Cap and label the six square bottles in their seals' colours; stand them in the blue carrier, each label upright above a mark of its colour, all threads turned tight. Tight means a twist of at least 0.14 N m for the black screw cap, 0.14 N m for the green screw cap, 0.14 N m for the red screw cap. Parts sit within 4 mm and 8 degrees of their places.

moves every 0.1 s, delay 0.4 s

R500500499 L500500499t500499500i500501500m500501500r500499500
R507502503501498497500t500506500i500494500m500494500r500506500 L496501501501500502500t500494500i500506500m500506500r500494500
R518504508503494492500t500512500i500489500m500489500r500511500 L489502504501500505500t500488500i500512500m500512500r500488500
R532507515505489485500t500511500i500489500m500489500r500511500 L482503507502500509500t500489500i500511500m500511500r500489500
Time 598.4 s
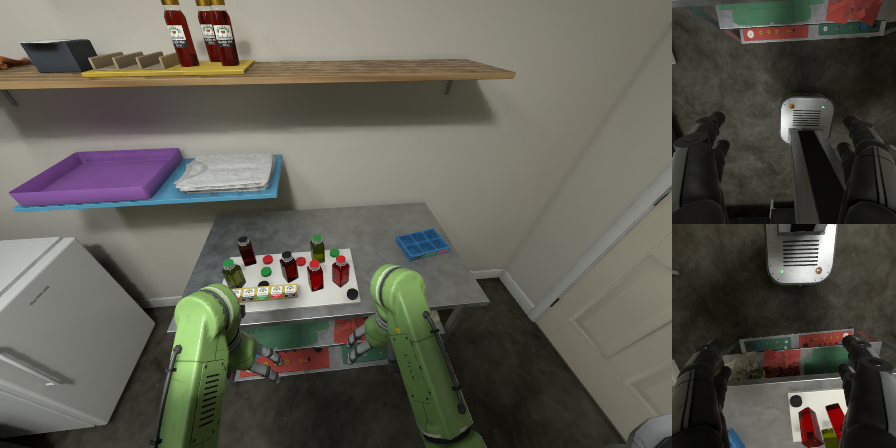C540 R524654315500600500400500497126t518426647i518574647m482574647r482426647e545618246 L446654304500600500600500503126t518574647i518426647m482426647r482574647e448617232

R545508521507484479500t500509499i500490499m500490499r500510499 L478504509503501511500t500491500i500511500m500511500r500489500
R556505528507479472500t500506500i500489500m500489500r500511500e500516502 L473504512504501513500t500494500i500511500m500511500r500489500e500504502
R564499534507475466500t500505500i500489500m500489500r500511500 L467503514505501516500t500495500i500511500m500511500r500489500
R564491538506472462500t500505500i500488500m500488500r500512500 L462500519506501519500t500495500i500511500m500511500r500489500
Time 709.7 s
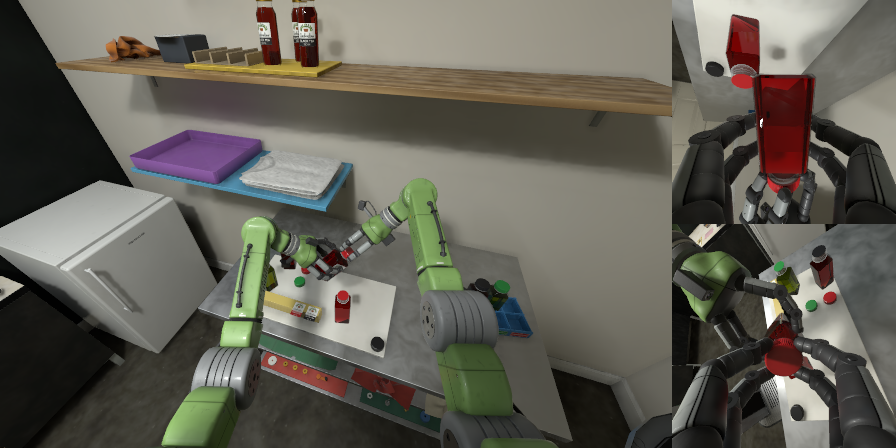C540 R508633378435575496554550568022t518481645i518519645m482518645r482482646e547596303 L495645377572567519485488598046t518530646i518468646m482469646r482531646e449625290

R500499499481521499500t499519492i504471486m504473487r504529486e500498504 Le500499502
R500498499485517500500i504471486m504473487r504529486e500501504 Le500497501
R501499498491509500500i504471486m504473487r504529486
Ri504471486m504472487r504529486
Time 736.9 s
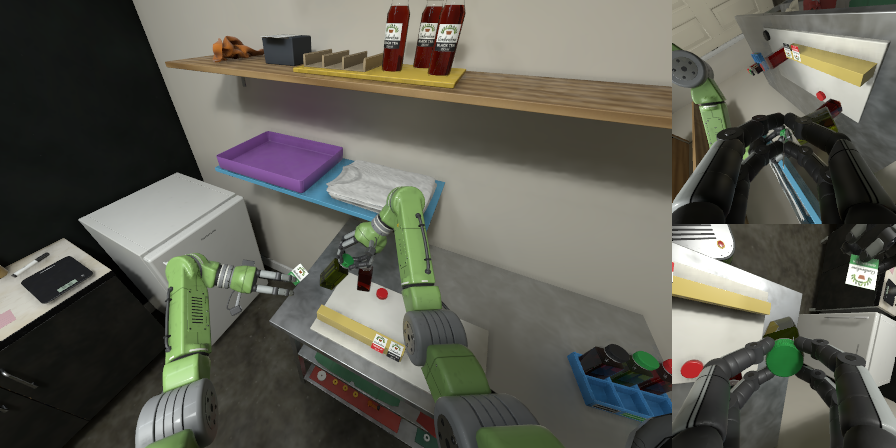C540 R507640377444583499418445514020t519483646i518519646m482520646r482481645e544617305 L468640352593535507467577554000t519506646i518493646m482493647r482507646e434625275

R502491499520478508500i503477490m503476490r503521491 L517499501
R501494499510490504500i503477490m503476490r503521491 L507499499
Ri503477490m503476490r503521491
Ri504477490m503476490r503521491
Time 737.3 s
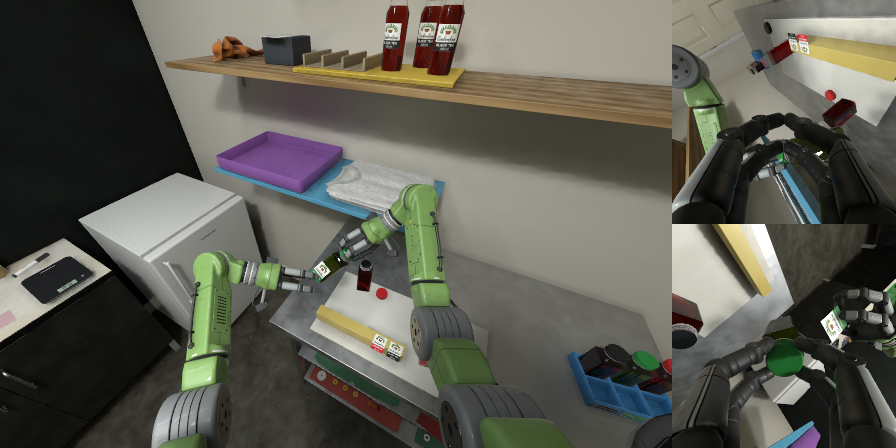C540 R508634378432574498440444443020t519483646i518519646m482520646r482481645e547617307 L482640354593535507467577555000t519506646i518493646m482493647r482507646e439628275

Ri504477490m504476490r504521491
R500499498500500501500i504477490m504476490r504521491
Ri504477490m504476490r504521491 L501500500
Ri504477490m504476490r504521491 L502501503
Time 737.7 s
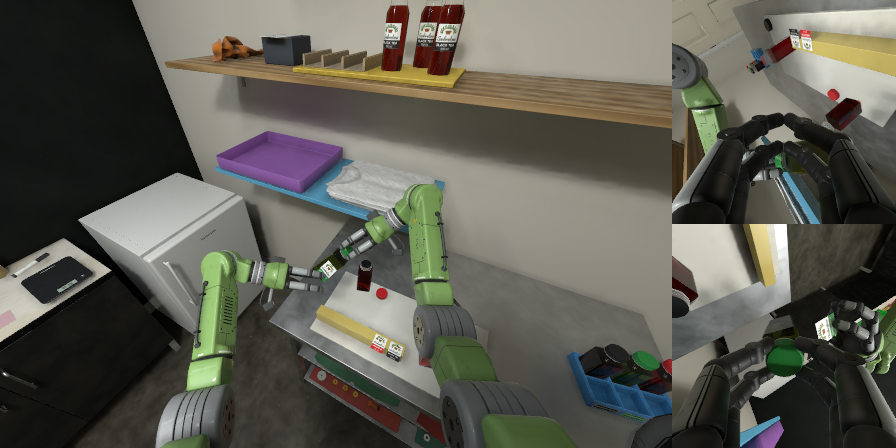C540 R508633378429571498452450428020t519483646i518519646m482520646r482481645e549617307 L486640355593535507467577555000t519506646i518493646m482493647r482507646e441628275

Ri504477491m504476490r504521491 L503503507501501500500
Ri504477491m504476490r504521491 L504504510501501499500
Ri504477490m504476490r504521491 L505505511
Ri504477490m504476490r504521491 L504505509499499500500
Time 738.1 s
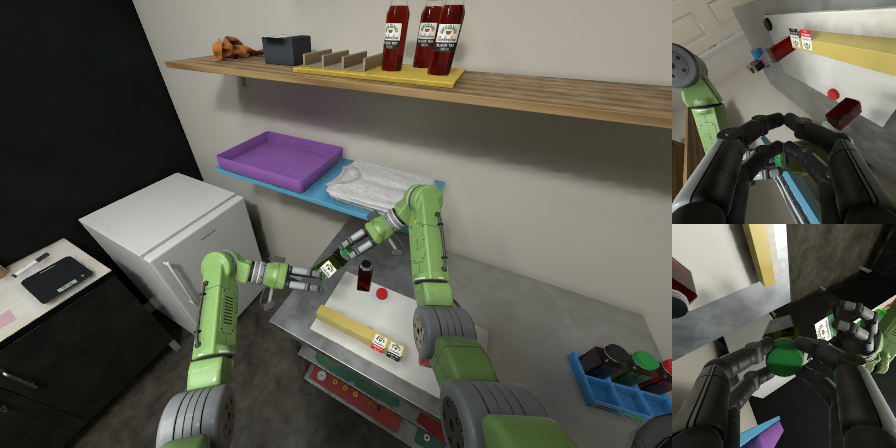C540 R508633378429570497452449428020t519483646i518519646m482520646r482481645e549617307 L486641355593535507467577555000t519506646i518493646m482493647r482507646e441628275

Ri504477490m504476490r504521491 L503503507497497503500
Ri504477490m504476490r504521491 L502502505493492506500
Ri504477490m504476489r504521491 L502501504489489509500
Ri504477490m504476489r504521491 L503500502487487510500
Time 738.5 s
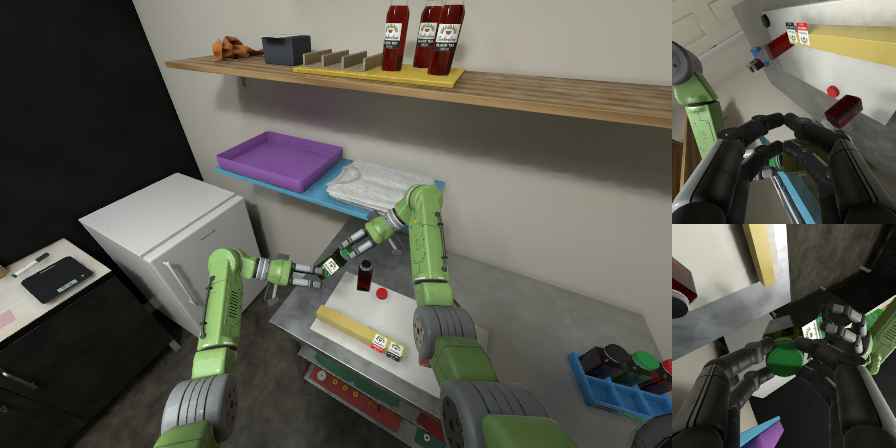C540 R508633378429570498452449428020t519483646i518519646m482520646r482481645e549617307 L488643360594534506469577556000t519506646i518493646m482493647r482507646e441627279

Ri504477490m504476490r504521491 L504497502486486511500
Ri504477490m504476490r504521491 L504497501486486511500
Ri504477490m504476489r504521491 L504496502487487510500
Ri504477490m504476489r504521491 L504497501489489509500
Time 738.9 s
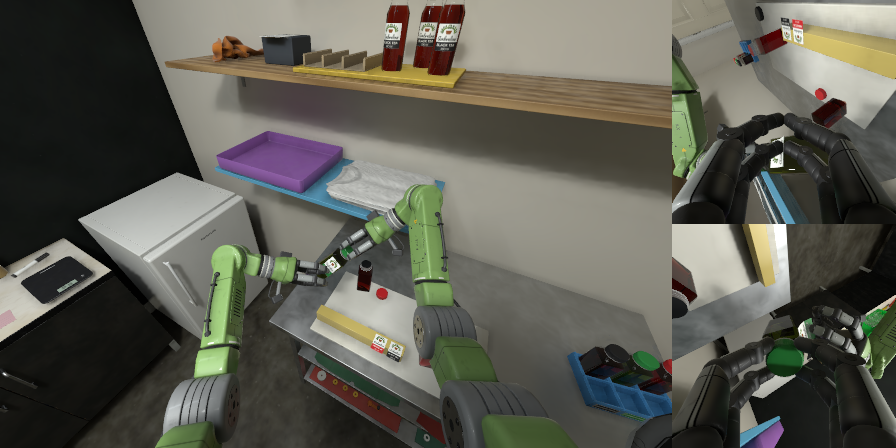C540 R508633378429570497452449428020t519483646i518519646m482520646r482481645e549617307 L488644362589544512456579542000t519506646i518493646m482493647r482507646e442627279

Ri504477490m504476489r504521491 L503497501492492507500
Ri504477490m504476489r504521491 L501499499495496504500
Ri504477490m504476489r504521491 L500499499i500504498
Ri504477490m504476489r504521491
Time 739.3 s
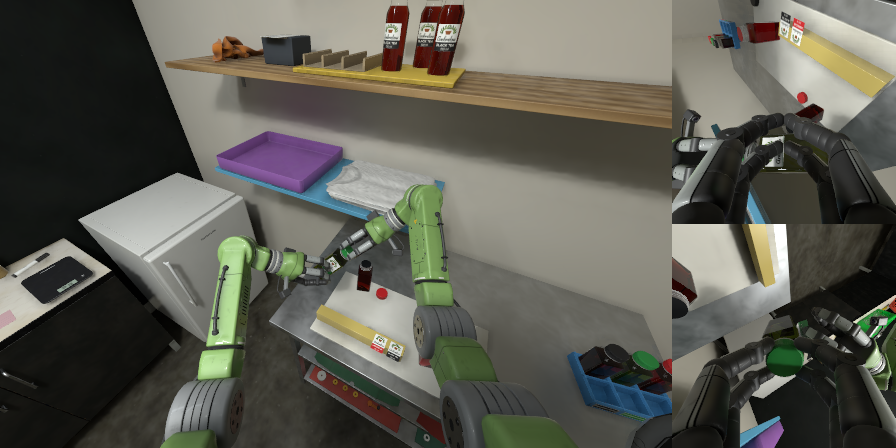C540 R508633378429570497452449428020t519483646i518519646m482520646r482481645e549617307 L490644364579559518438577516000t519506646i518493646m482493647r482507646e445625277

Ri504477490m504476489r504521491
Ri504477490m504476489r504521491
Ri504477490m504476489r504521491 L501499498500499500500
Ri504477490m504476489r504521491 L502498499495494504500
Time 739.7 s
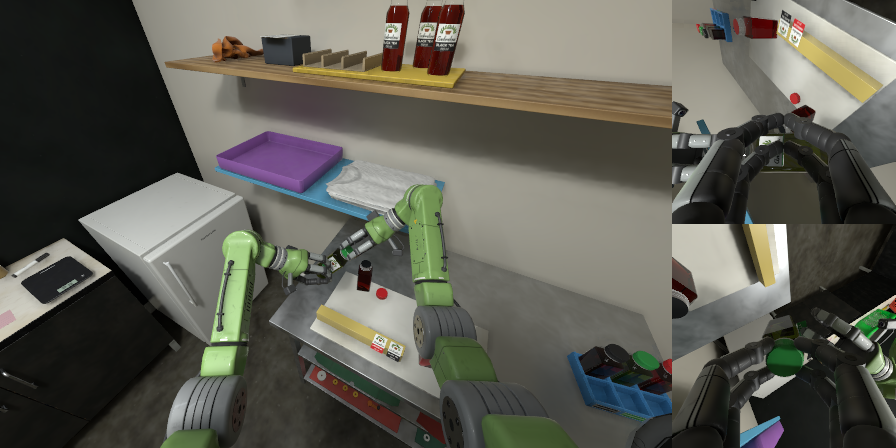C540 R508633378429570497452449428020t519483646i518519646m482520646r482481645e549617307 L490644364574564518434575508000t519506646i518493646m482493647r482507646e446623278

Ri504477490m504476489r504521491 L504496500490489508500
Ri504477490m504476489r504521491 L506495501487487510500
Ri504477490m504476489r504521491 L506495501487488510500
Ri504477490m504476489r504521491 L505497502490491508500
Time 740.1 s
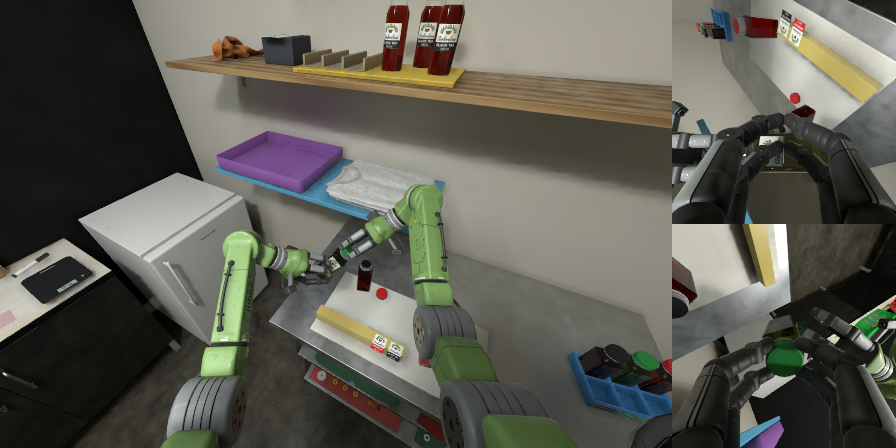C540 R508633378429570497452449428020t519483646i518519646m482520646r482481645e549617307 L490644364574565519433574506000t519506646i518493646m482493647r482507646e446623277

Ri504477490m504476489r504521491 L503499504493493505500m500504498
Ri505477490m504476489r505521491 L502501504495495504500
Ri505477490m505476489r505521491 L502500504496496503500
Ri505477490m505476489r505521492 L501500502498498502500i500503499
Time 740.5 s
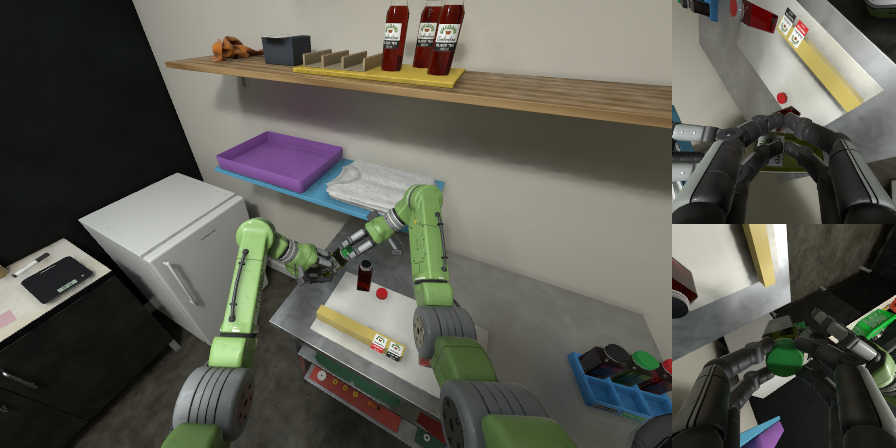C540 R508633378429571498452449428020t519483646i518519646m482520646r482481645e549617307 L492642365561577518425564482000t519506646i518493646m482493646r482507646e449619280

Ri505477490m505476489r505520492
Ri505477489m505476489r505520492
Ri505477489m505476489r505520492
Ri505477489m505476489r505520492 Lt500501500i500499500m500499500r500504499
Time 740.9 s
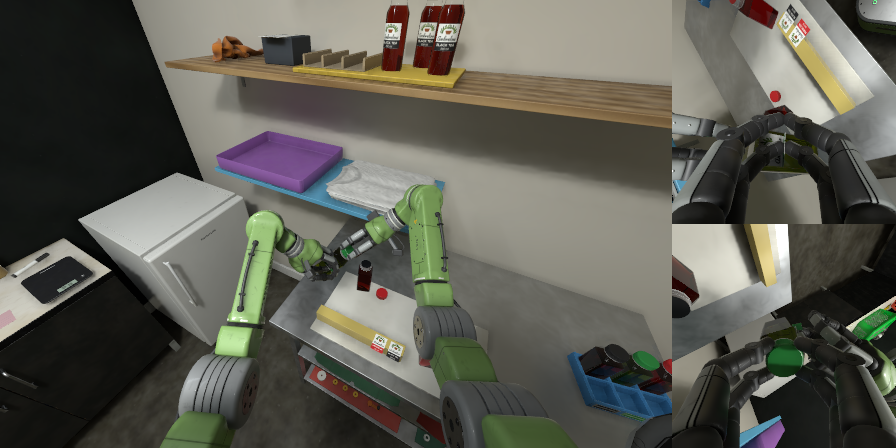C540 R508633378429571498452450428021t519483646i518519646m482520646r482481645e549617307 L493643367556581516423558472000t519506646i518493646m482495645r482507646e451615283

Ri505477489m505476489r505520492
Ri505477489m505476489r505520492 Lt500499500i500501500r500504499
Ri505477489m505476489r505520492 Lt500499500i500501500r500504499
Ri505477489m505476489r505520492 Lm500498501r500504499
Ri505477489m505476489r505520492 Lr500504499
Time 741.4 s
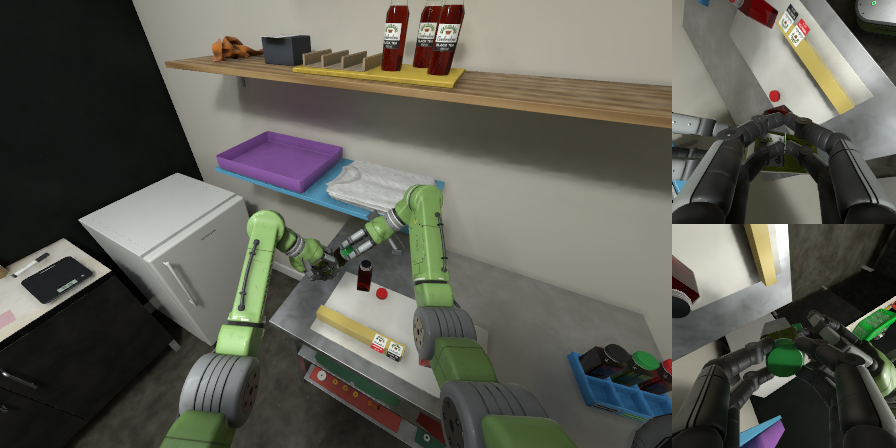C540 R508633378429571499451450428021t519483646i518519646m482520646r482481645e549617307 L493643367555582516423558472000t519507646i518492646m482495645r482509646e451615283

Ri505476489m505476489r505520493 Lr500505500
Ri505476489m505476489r505520493 Lr500506501
Ri505476489m505476489r505520493
Ri505477489m505476489r505520492
